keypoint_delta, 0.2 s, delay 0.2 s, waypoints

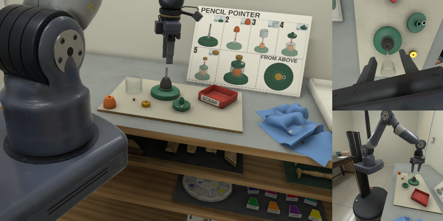R 21 307 939, -1 100 0, 19 0 -98, 52. Base. Camera 451, 3 47 88, 100 -5 0

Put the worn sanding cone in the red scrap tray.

R499523500500499499501499499 B500500500
